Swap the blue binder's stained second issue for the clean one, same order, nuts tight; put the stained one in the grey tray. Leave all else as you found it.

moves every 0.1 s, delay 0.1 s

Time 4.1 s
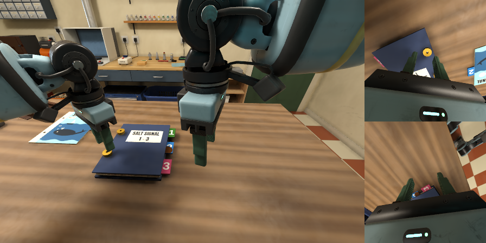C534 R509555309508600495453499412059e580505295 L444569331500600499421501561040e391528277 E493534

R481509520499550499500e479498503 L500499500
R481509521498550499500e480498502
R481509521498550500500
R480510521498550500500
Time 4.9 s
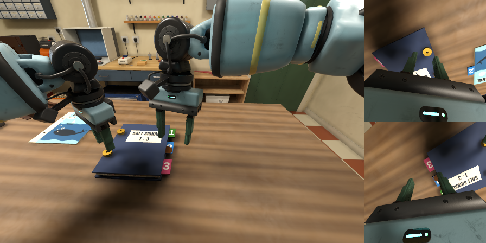C534 R492563327493599485409500542059e563506298 L444569331500600500421500562040e391528277 E493534

R480510523498550502500
R480508523498548502500
R482508521499544502500
R487506516500534502500
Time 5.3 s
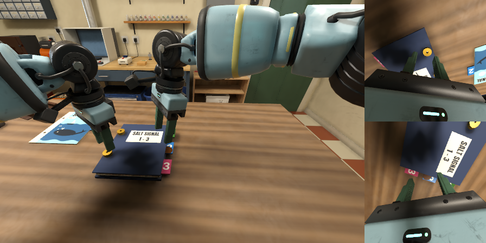C534 R483567337482598492460500592059e557506298 L444569331500600500421500562040e391528277 E493534

R492503510500521502500
R496502505500511501500
hold
R500500500
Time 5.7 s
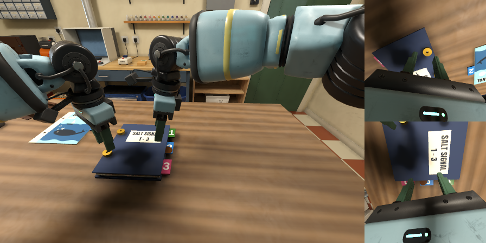C534 R480569341479598497488500599059e553506298 L444569331500600500421500562040e391528277 E493534

hold
hold
R500504500500501500500 L499503500
R500509500500503500500 L498508500
R501515500500506500500 L497513500500499500500
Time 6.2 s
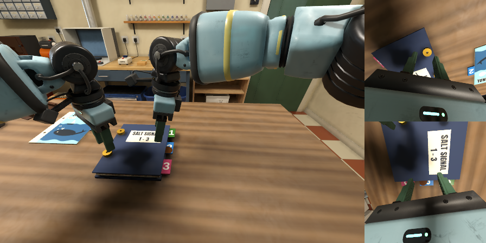C534 R480571341479598498490500599059e554506298 L444571331500600500421500562040e391529277 E493534

R501519500500507500500 L496515501
R500520501500507500500 L497514501
R500518501500506500500 L499511500500500500494
R500513500500504500500 L500508499
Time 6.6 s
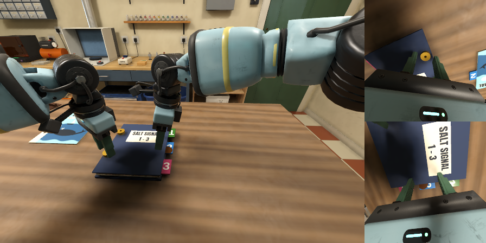C534 R480578341479598500499500600059e554507298 L442576331500600500421500561040e390532276 E493534

R500509500 L500505500
R500506500 L500502500
L500501500
R500503500
hold
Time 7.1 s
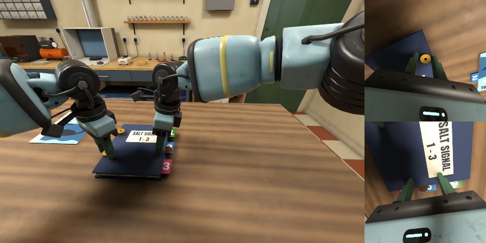C534 R480581341479598500501500600059e554509299 L442578331500600500421500561034e389533276 E493534

hold
L500500500500500500478
hold
hold
hold
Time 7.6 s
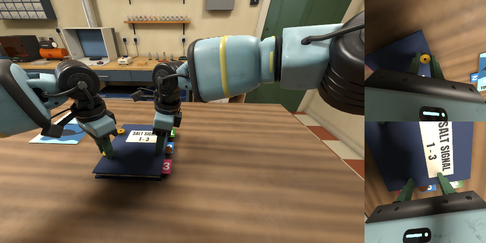C534 R480581341479598500501500600059e554509299 L442578331500600500421500561024e389533276 E493534

L501500500499488500500
L501500500500465500500
L500500500500450500500
L500500500500445499500e499494499
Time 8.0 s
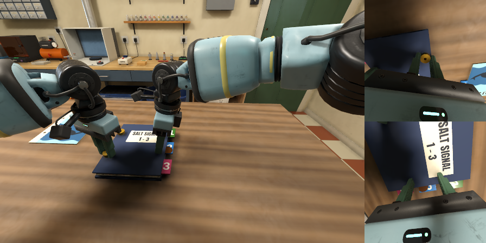C534 R480581341479598500501500600059e554509299 L442578331500600500402500522023e389533277 E493534

L500500500500443500500
L500500500500443500500
L500500500500444500500
L500500500500444500500
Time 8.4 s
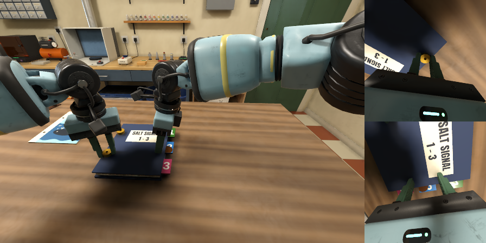C534 R480580341479598500501500600059e554509299 L442577331500600500413500450023e390531276 E493534

L500500500500444500500e501493499
Re498497499 L500500500500444500500
L500500500500444500500
L499500500500444501500
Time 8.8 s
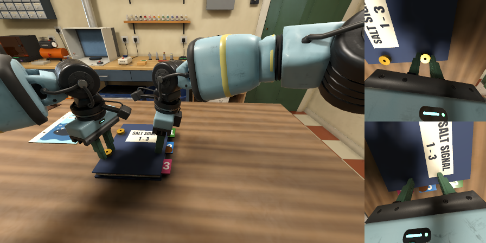C534 R480581341479598500501500600060e553509299 L442578331500600500479500402023e390529276 E493534

L499500500500444501500
L499500500500444501500
L499500500500444501500
L499500500500444501500
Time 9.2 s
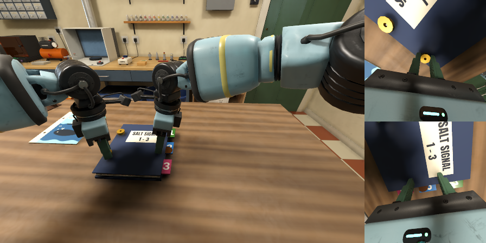C534 R480581341479598500501500600059e553508299 L442578331500600500558499419023e390527275 E493534

L499500500500444501500e501491498
L499500500500444501500
L499500500500444501500
L499500500500444501500
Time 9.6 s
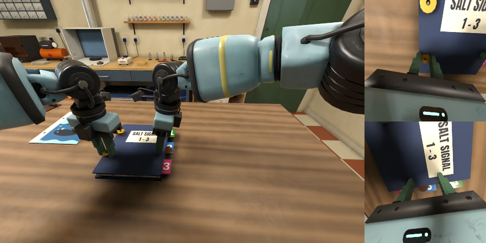C534 R480581341479598500501500600059e553508299 L442578331501600500600499499023e390525275 E493534

L499500500500444501500
L499500500500444501500e502491498
L499500500500444501500
L499500500500443501500
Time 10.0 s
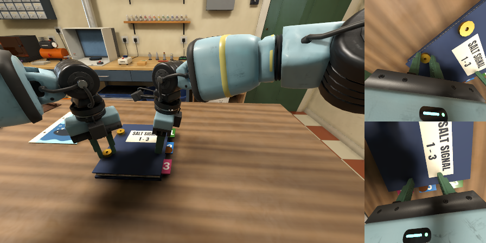C534 R480581341479598500501500600059e553508299 L442577331501600500575499566023e390522274 E493534

L499500500500444501500
L499500500500444501500e503491499
L499500500499444501500
L499500500499444501500
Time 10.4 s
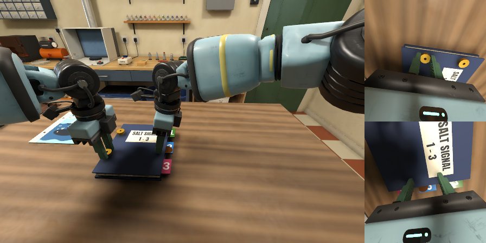C534 R480581341479598500501500600059e553508299 L442578331500600500490500600023e391519274 E493534

L499500500500456500500
L499500500500479500500
hold
hold
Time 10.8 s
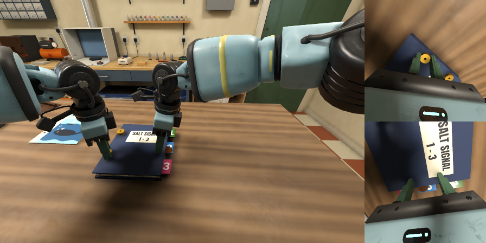C534 R480581341479598500501500600059e553508299 L442578331500600500452500588023e392517274 E493534

L499500500500523500510e500500500
L499500500500546500500
L500500500500556500500
L501500500500556500500
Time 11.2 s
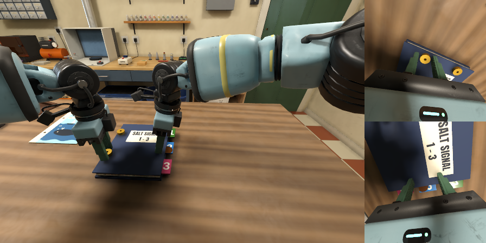C534 R480581341479598500501500600059e553508299 L442577331500600500494500600033e391518273 E493534

L500501500500556500500
L500500501500555500500e500505502
L500500501500556500500
L500500500500555500500
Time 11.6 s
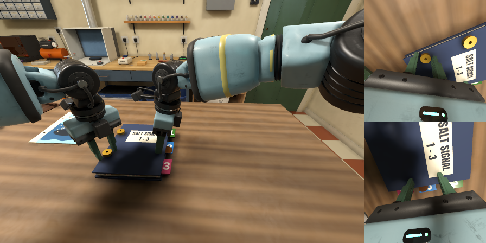C534 R480581341479598500501500600059e553508299 L442577331500600500570500572033e391521274 E493534

L500501500500555500500
L500501500500556500500e499505501
L500500501500555500500
L500500500500555500500
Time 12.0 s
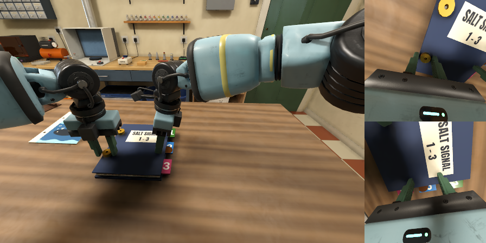C534 R480581341479598500501500600059e553508299 L442577331500600500599500487033e390524275 E493534

L500500500499556500500
L500500501500556500500e500503501
L500501501500556500500
L500500500500555500500
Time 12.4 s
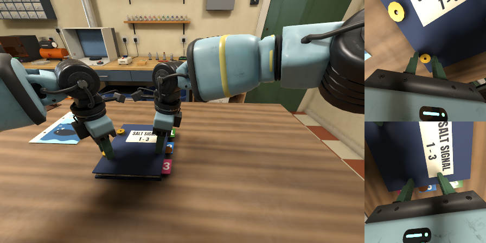C534 R480581341479598500501500600060e553508299 L442577331500600500565500424033e390527275 E493534

L500500500499555500500
L500500500499556500500
L500501500500556500500e500504501
L500500500500555499500
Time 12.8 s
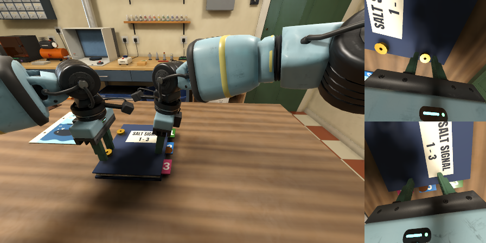C534 R480581341479598500501500600059e553508299 L442577331500600500488500401033e390529276 E493534

L500500501500555499500
L500500501500555500500e501501501
L500501500500556500500
L500500500500556500500
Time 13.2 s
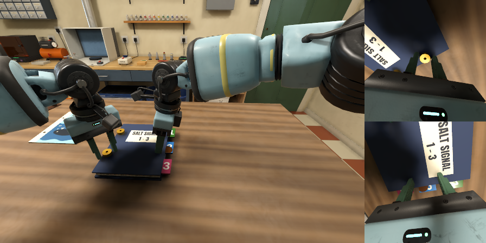C534 R480581341479598500501500600060e553508299 L442577331500600500419500442033e389530276 E493534

L500501500500555500500
L500500501500555500500
L500501501500556500500e501500501
L500500500500552500500
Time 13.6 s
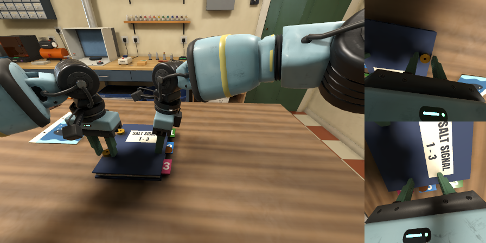C534 R480581341479598500501500600059e553508299 L442578331500600500405500531033e389532276 E493534

L500499500500533500500
hold
hold
L500501500500500500479
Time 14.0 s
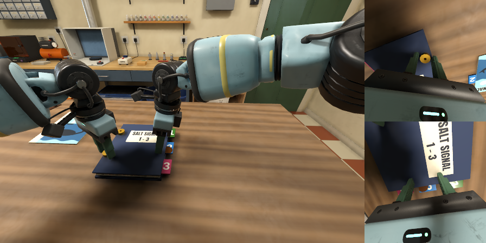C534 R480581341479598500501500600059e553508299 L442577331500600500418500557033e389533276 E493534

hold
hold
hold
L500500500500496500500
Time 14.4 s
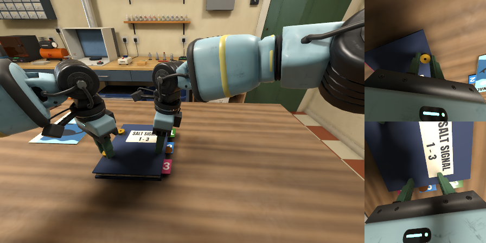C534 R480581341479598500501500600059e553508299 L442577331500600500418500557024e389533276 E493534

L500500500500476500500
L500500501500456500500
L500500501500446500500
L500500501500444500500e501494500
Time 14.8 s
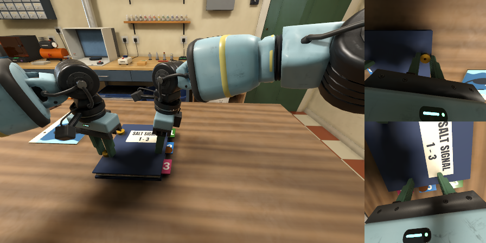C534 R480581341479598500501500600059e553508299 L442577331500600500401500517024e389533276 E493534

L500500501500444500500
L500500501500444500500
L500500500500444500500
L500500500500444500500
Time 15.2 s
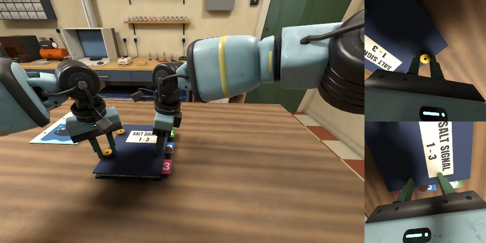C534 R480581341479598500501500600059e553508299 L442578331500600500429500430024e389531276 E493534

L500500500500444500500e502494500
L500500500500443500500
L500500500500444501500
L500500500500445500500e501493499
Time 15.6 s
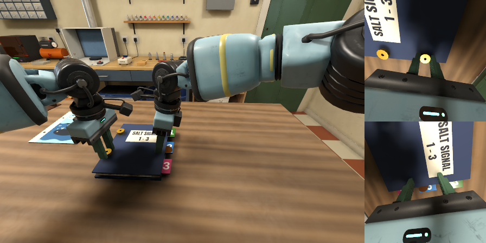C534 R480581341479598500501500600060e553508299 L443577331500600500505500400024e390528276 E493534

L500500500500444500500
L500500500500444500500
L500500500500444500500
L500500500500444500500e501493499
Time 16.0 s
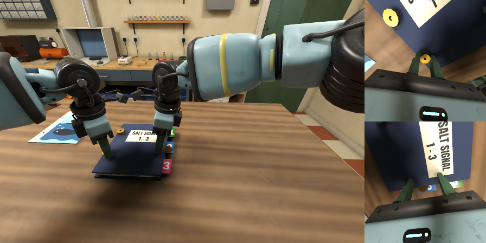C534 R480580341479598500501500600060e553508299 L443577331500600500570500429024e390526275 E493534

L500500499500444500500
L500500499500444500500
L500500499500444500500
L500500499499444500500e502493499
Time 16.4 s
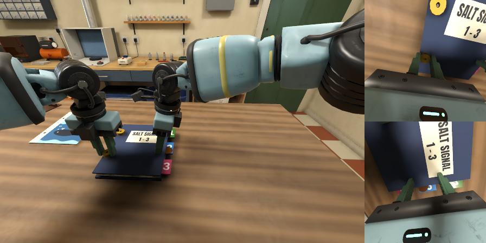C534 R480581341479598500501500600060e553508299 L442578331500600500600500504024e390525275 E493534

L500500499499444500500
L501500499500444500500
L501500499500444501500
L501500499499444500500e503491499
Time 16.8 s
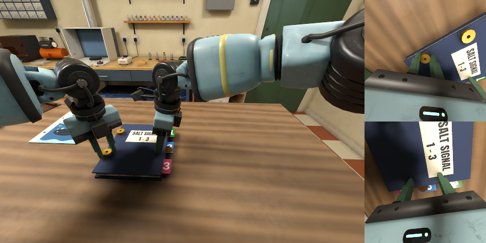C534 R480581341479598500501500600060e553508299 L442577331500600501564500577024e390522274 E493534

L501500500499444500500
L500500500500444500500
L500500500500444500500
L500500500500448500500e503491498
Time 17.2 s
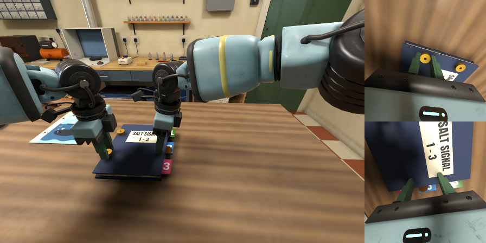C534 R480581341479598500501500600059e553508299 L443577331500600500485500599024e392519274 E493534

L500500500500467500500
L500500500500488500500
hold
hold
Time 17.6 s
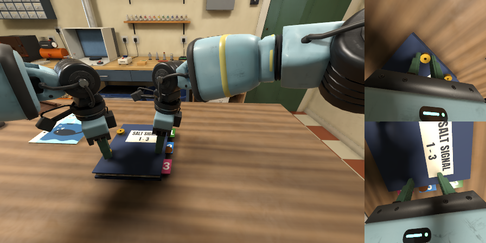C534 R480581341479598500501500600060e553508299 L443577331500600500448500585024e392516273 E493534

L500500500500523500510
L500500500500546500509
L500500500500556500500
L500500500500556500500
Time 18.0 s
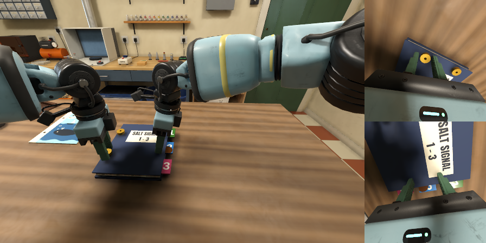C534 R480581341479598500501500600059e553508299 L443577331500600500489500599033e392518274 E493534

L500501501500556500500e499505501
L500501500499556500500
L500500500500556500500
L500500501500556500500
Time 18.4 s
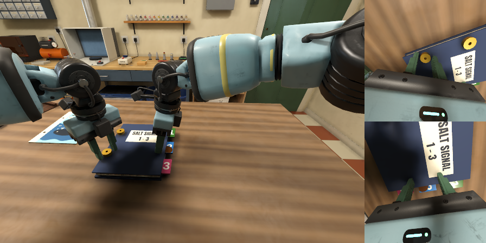C534 R480581341479598500501500600059e553508299 L443577331500600500567500575033e391521274 E493534

L500500501500556500500
L500501500500556500500e499504501
L499500500500556500500
L500500500499556500500
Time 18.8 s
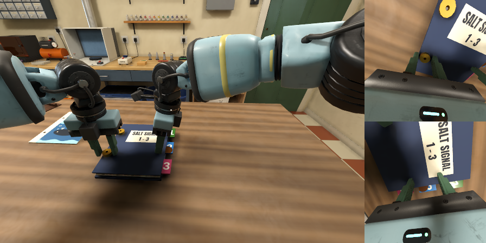C534 R480581341479598500501500600060e553508299 L443577331500600500600500501033e390524275 E493534

L500501501499556500500
L500500501500556499500
L499500500500556499500e498502499
L500500500500556500500
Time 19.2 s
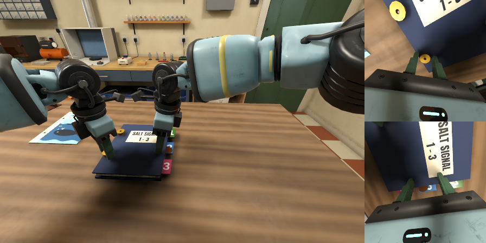C534 R480581341479598500501500600059e553508299 L442577331500600500567500426033e390527275 E493534

L500500500500556500500
L500500501500556500500
L500501501500555500500
L500501500499555500500
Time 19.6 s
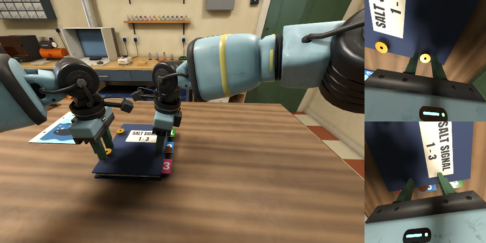C534 R480581341479598500501500600059e553508299 L442577331500600500490500400033e389528276 E493534

L500500500499556500500e501502501
L500500501500557500500
L500500500500556500500
L500501500500556500500
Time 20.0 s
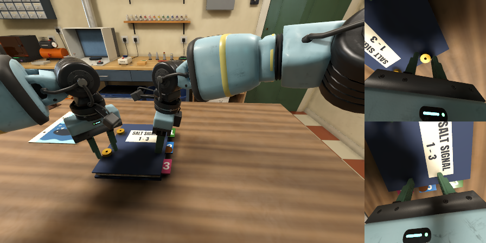C534 R480581341479598500501500600059e553508299 L442577331500600500420500441033e390530276 E493534

L500500500500556500500e499501500
L500501500500556500500
L500500501499555500500
L499500501499552500500
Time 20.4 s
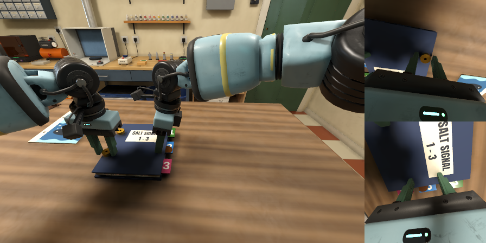C534 R480580341479598500501500600059e553508299 L442576331500600500404500530033e390532276 E493534

L500500501500533500500
L500501500500512500500
hold
L500500500500500500479
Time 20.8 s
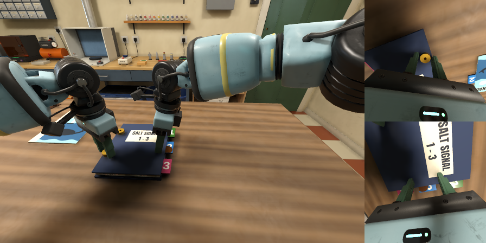C534 R480580341479598500501500600059e553508299 L442577331500600500417500556033e390533277 E493534

hold
hold
hold
L500500500500496500500
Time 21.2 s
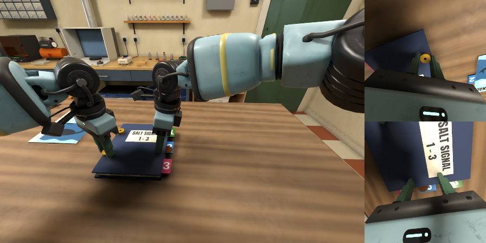C534 R480580341479598500501500600059e553508299 L442577331500600500417500556025e389533276 E493534

L500500500500476500500e500495499
L500500500500456500500
L500500500500446500500
L500500500500444500500
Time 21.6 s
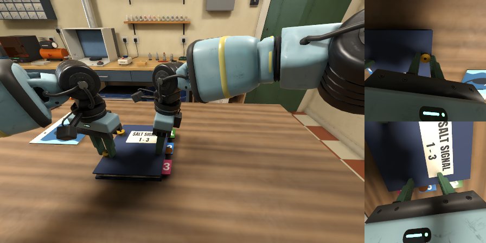C534 R480582341479598500501500600059e553509299 L442578331500600500400500505025e389533277 E493534

L500500500500444500500e499496499
L500500500500444500500
L500500500500444500500
L500500500500444500500e501493499
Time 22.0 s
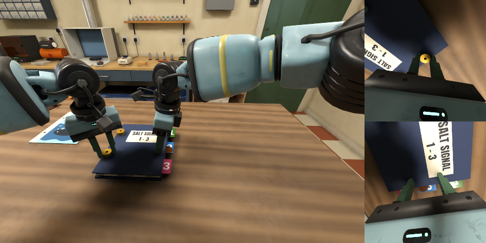C534 R480581341479598500501500600059e553508299 L442577331500600500423500437025e389531276 E493534

L500500500500444501500
L500500500500444501500
L500500500500444500500
L500500500500444500500
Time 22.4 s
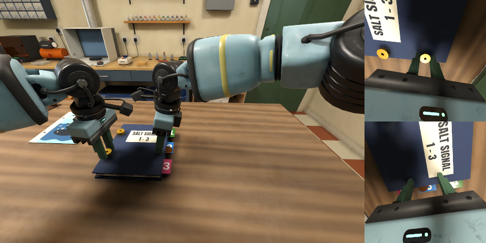C534 R480581341479598500501500600059e553508299 L442577331500600500505500400025e390529276 E493534

L500500500500444500500e501493499
L500500500500444500500
L500500500500444500500
L500500500500444501500
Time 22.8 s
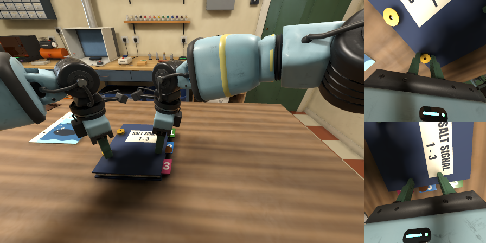C534 R480581341479598500501500600059e553508299 L442577331500600500571499429025e390526275 E493534

L500500500500444501500e502492499
L500500500500444501500
L500500500500444501500
L500500500500444501500
